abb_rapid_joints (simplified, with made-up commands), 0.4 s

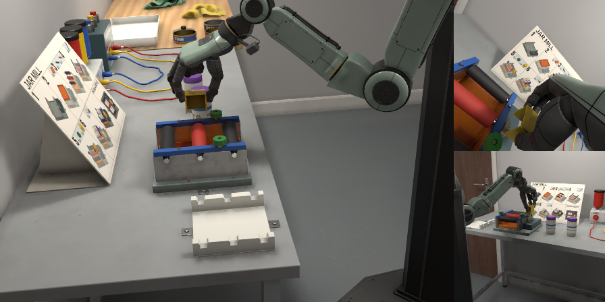R joints 65 11 114 10 -79 -25, 360 -500 150, 1 -23 -97, 74 -65 16, 46, tips 20 21 149, 30 87 150, 8 87 150, -13 52 67. Torso joints 667. Base. Camera 1210 492 646, -62 -65 -45, -70 71 -5
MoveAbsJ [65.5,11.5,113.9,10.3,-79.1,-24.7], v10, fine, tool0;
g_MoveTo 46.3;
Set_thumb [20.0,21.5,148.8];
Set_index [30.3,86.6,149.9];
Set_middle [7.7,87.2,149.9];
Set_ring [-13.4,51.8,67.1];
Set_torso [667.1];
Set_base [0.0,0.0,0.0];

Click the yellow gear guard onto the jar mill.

MoveAbsJ [65.3,10.0,111.1,10.5,-75.6,-25.8], v80, fine, tool0;
g_MoveTo 31.5;
Set_thumb [22.0,56.5,139.8];
Set_index [28.5,69.6,146.0];
Set_middle [7.2,71.2,144.8];
Set_ring [-13.4,51.8,67.0];
Set_base [-0.1,0.0,0.0];
